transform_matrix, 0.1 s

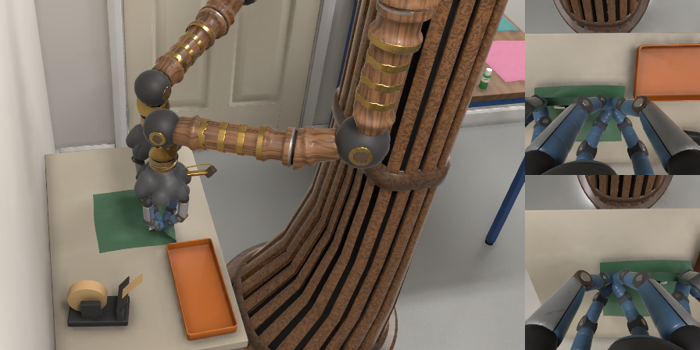R 459 -71 56, -1 0 -100, 70 71 -1, 2, tips 0 -12 178, 12 1 178, 0 10 177, -12 1 178. L 457 73 54, -1 0 -100, -72 70 0, 2, tips 0 10 178, 11 -1 177, 0 -11 177, -12 -1 178. Base. Camera 613 1172 1213, -25 -70 -67, -96 25 10
right matrix: -0.712 0.702 -0.010 0.459 0.702 0.712 -0.002 -0.071 0.006 -0.009 -1.000 0.056; gripper: 0.002; thumb: 0.000 -0.012 0.178; index: 0.012 0.001 0.178; middle: 0.000 0.010 0.177; ring: -0.012 0.001 0.178
left matrix: -0.699 -0.715 -0.008 0.457 -0.715 0.699 -0.003 0.073 0.008 0.004 -1.000 0.054; gripper: 0.002; thumb: 0.000 0.010 0.178; index: 0.011 -0.001 0.177; middle: 0.000 -0.011 0.177; ring: -0.012 -0.001 0.178
base: 0.000 0.000 0.000

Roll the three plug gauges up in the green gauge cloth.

right matrix: -0.712 0.702 -0.002 0.478 0.702 0.712 -0.002 -0.070 0.000 -0.003 -1.000 0.044; gripper: 0.000; thumb: 0.000 -0.004 0.174; index: 0.001 0.000 0.172; middle: 0.000 0.002 0.172; ring: -0.001 0.000 0.172
left matrix: -0.699 -0.715 -0.004 0.477 -0.715 0.699 -0.003 0.072 0.005 0.001 -1.000 0.043; gripper: 0.000; thumb: 0.000 0.004 0.174; index: 0.002 0.000 0.172; middle: 0.000 -0.002 0.172; ring: -0.001 0.000 0.172
